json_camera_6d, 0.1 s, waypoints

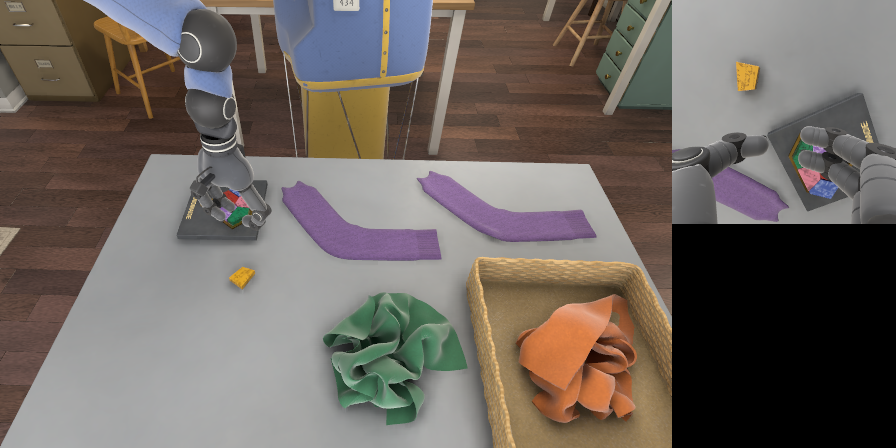R -200 -10 917, 0 69 72, -87 -36 35, 35, tips 0 -30 159, 15 28 160, -15 28 160. Camera 726, 0 -69 -73
{"arm": {"position": [-0.200, -0.010, 0.917], "rotation": [-0.499, 0.626, -0.599, -0.866, -0.359, 0.348], "gripper": 0.035, "thumb": [0.000, -0.030, 0.159], "index": [0.015, 0.028, 0.160], "middle": [-0.015, 0.028, 0.160]}}

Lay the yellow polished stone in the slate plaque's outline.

{"arm": {"position": [-0.189, 0.041, 0.870], "rotation": [-0.534, 0.610, -0.586, -0.846, -0.386, 0.368], "gripper": 0.036, "thumb": [0.000, -0.030, 0.159], "index": [0.015, 0.028, 0.160], "middle": [-0.015, 0.029, 0.160]}}
